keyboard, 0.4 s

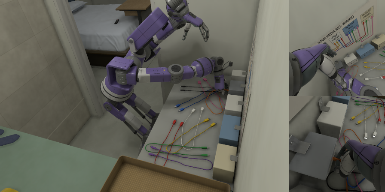R 411 975 1178, 50 85 19, -42 42 -80, 0, tips 16 37 104, 18 57 108, 6 45 63, -11 43 56. L 191 533 1106, 0 100 0, -92 0 38, 96, tips 15 12 123, 21 -106 124, 4 -106 125, -13 -107 122. Base. Camera 1015, -9 62 78, 99 15 0

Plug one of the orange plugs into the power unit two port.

R> a7 f2 s1
